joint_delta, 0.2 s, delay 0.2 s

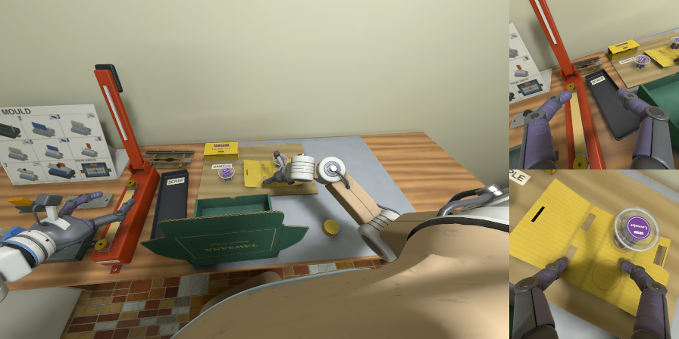R joints 10 21 -9 106 -48 -72 147, 458 -292 28, 56 -4 -83, 8 -99 9, 83, tips 0 -50 146, 0 49 147. L joints 45 67 -61 136 -23 -41 167, 440 206 213, 76 -43 -49, -55 -82 -13, 70, tips 0 43 147, 0 -43 147. Torso joints 531. Base. Camera 89 -30 597, 59 -26 -76, -40 -91 0

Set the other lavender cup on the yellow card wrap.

R497474510505472474497503t500497501i500500500 L501500500500499500501501i500500500
